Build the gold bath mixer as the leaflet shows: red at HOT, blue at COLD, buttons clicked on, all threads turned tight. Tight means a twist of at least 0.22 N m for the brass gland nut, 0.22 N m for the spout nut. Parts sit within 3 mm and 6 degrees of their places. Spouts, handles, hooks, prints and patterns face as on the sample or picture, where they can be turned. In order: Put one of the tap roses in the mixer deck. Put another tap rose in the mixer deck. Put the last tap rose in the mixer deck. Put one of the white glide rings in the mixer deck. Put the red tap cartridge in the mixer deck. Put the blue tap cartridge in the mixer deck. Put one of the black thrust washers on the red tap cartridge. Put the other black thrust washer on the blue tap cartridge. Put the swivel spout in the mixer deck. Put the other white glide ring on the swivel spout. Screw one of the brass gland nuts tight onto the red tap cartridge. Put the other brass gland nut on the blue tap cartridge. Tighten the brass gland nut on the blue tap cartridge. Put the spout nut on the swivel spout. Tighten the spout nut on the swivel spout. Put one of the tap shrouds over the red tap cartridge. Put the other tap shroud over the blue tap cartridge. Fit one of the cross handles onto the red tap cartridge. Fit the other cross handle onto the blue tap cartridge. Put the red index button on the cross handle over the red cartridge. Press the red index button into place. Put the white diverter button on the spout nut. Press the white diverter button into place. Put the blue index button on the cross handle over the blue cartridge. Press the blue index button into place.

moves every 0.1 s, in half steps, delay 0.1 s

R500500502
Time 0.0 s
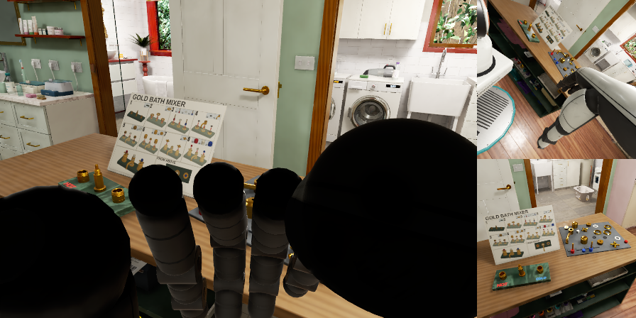C520 R492541274500600500508500600136t521485675i530648677m506649678r482650673l460647646e412445294

B505500500
B518500500
B534500500
B545499500
B549499500
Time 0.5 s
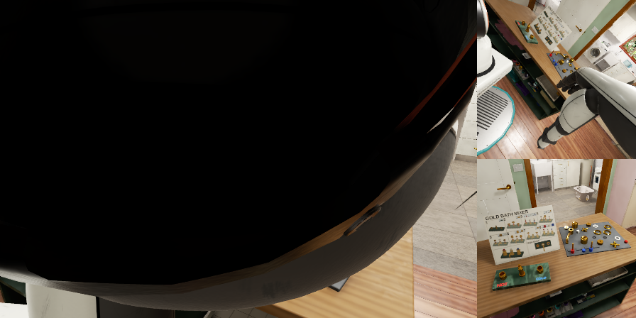C520 R493541287500600501508499600136t521484675i530648677m506649678r482650673l460647646e413445307

B543500500
B531500499
B515500499
hold
hold
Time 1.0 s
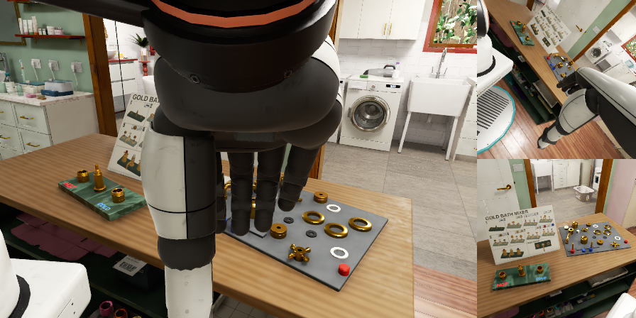C520 R494541301499600500508500600136t521484675i530648677m506649678r482650673l460647646e414445321

hold
hold
hold
hold
hold
hold
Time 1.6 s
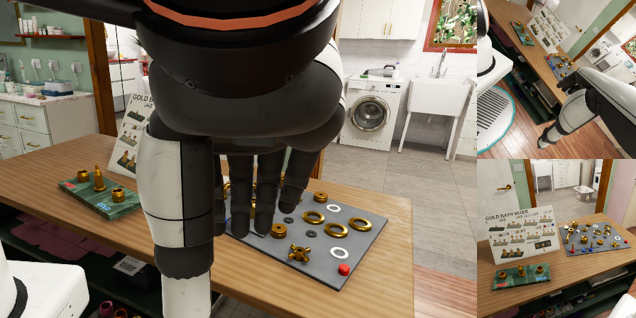C520 R494541301500600500508500600136t521484675i530648677m506649678r482650673l460647646e414445320

Ri498500500m500482499r500493501l500499500
Ri495500500m500444486r500461498l502479508
Ri493500499m502422452r502417467l507436502
Ri494500499m503441433r504422431l510414467
Rm503475449r502459431l506439435
Rr501493460l502480443
